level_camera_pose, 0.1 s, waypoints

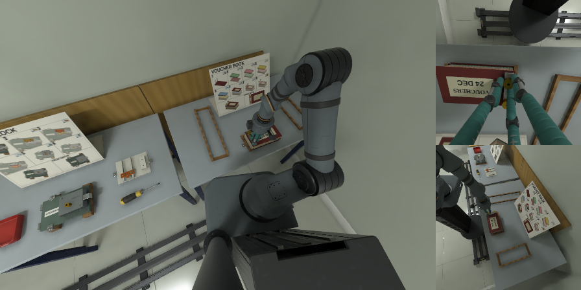R 211 726 419, 0 100 -1, -37 -1 -93, 23. Base. Camera 807, 0 88 47, 100 0 0
R553682355500600499463499407023 B500500500

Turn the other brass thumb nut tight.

R552682355500600499406500467013
